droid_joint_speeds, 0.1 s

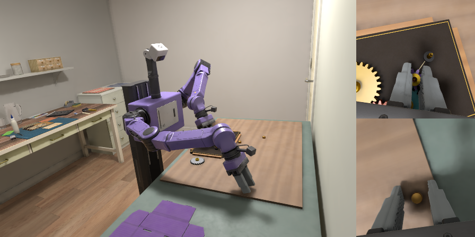R joints 86 31 113 42 -86 -90 -144, 755 -350 831, 44 0 -90, -1 -100 0, 37. L joints 142 3 58 107 -61 -55 -84, 472 -71 864, 51 -14 -85, -25 -97 0, 16. Torso joints 557. Base. Camera 1012 -1064 1356, -58 76 -31, 81 57 -11

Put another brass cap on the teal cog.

[0.00, 0.00, 0.00, -0.01, 0.00, 0.00, 0.00, 0.99, -0.01, 0.01, -0.03, 0.03, -0.05, 0.04, 0.02, 1.00, 0.000, 0.000, 0.000, 0.00]
